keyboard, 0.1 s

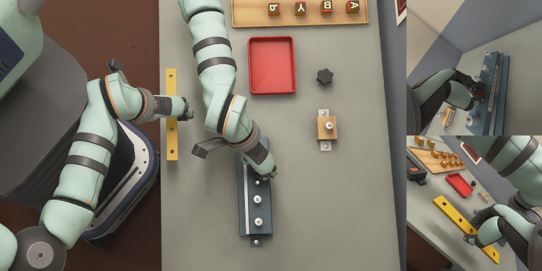R -64 1123 265, 0 100 0, 100 0 3, 17, tips 12 24 104, 18 54 105, 3 54 105. L 108 1156 159, 0 100 0, -78 0 63, 8, tips 13 -29 104, 20 -50 105, 5 -50 105. Base. Camera 1223, 0 98 19, 100 0 0

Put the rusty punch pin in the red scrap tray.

R> x15 L> r6 x8 thumb 0 3 1 index 0 -2 1 middle 0 -1 1
